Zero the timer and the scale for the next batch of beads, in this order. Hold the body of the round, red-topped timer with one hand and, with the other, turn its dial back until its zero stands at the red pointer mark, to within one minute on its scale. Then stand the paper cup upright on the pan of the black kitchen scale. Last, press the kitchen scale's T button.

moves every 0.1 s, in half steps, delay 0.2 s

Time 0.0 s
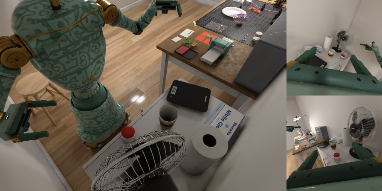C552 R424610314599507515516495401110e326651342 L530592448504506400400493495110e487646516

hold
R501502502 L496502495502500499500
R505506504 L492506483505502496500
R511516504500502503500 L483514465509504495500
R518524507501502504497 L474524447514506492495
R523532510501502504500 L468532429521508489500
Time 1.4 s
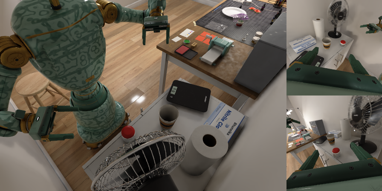C552 R438629319598517510510497401103e328654344 L511609406494545411402514514098e506623516

R519524508501502504497 L477522450514506492500e544498436
R525530509501502504500 L470528432519508488500e554528390
R527536512499504506497 L462534415525510486496e557526360
R529540511500504507500 L459534408526512485500
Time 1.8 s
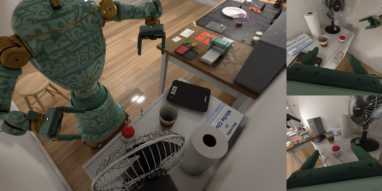C552 R443634321598520508509498400100e331656344 L506615394493556418404519521098e516619503

R530540512500504507500 L458534409526512485497
R528540514500504507500 L460536412526510485500
R528540514500504507497 L460536412525510483500
R529540511500504507500 L460536412525510483500
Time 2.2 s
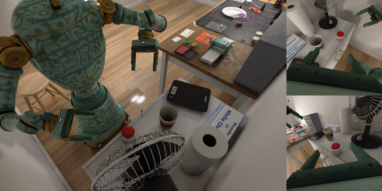C552 R451645324597526505505499400096e335659346 L496624372494574433409524535091e524619471

R529540511499504506500 L460538412526510485496
R529540511502504506500 L463538412526510485500
R529540511500504507496 L463538412526512485497
R529540508500504507500 L465540416526512485500
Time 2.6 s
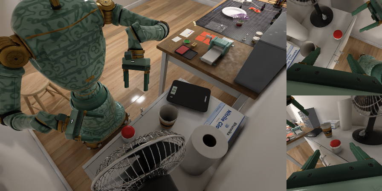C552 R457654326595530502502500400092e340662348 L487633353498586449416526547084e521612444

R528540506500504507500 L466544420523510484500
R524538504 L471542429520510487500
R518530504501502504500 L478536441517508489500
R512520503 L485528461511504491500
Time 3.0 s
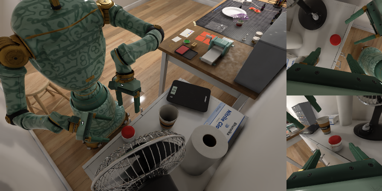C552 R463662327594534500500500400092e346665350 L481641338504593464422525557084e510606422

R507512502500502503500 L493518478506502495497e476488473
R502506503 L498508491503502498497
hold
hold
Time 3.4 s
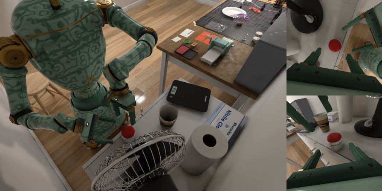C552 R465665327593536499499500400092e348666351 L479646332507595470425525561081e504603415

hold
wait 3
R500496500 L499498498
Re503510498 L499496498e503502498
Re505518494 L498496501e508506497
